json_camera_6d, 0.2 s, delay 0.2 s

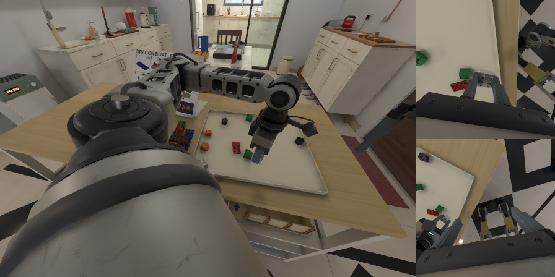R 307 50 208, 0 71 70, 47 62 -63, 110. L 158 53 436, 0 71 70, -56 58 -59, 31. Base. Head 62 44. Camera 444, 0 -71 -70
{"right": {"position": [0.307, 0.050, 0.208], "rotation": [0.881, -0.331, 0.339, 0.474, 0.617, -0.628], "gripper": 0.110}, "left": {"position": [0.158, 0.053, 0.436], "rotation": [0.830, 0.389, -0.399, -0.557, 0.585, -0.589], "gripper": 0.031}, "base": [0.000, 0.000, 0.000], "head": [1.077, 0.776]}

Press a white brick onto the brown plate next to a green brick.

{"right": {"position": [0.306, 0.050, 0.208], "rotation": [0.881, -0.332, 0.338, 0.474, 0.617, -0.629], "gripper": 0.110}, "left": {"position": [0.053, 0.026, 0.460], "rotation": [0.993, -0.077, 0.087, 0.117, 0.694, -0.710], "gripper": 0.000}, "base": [0.000, 0.000, -0.001], "head": [1.074, 0.775]}
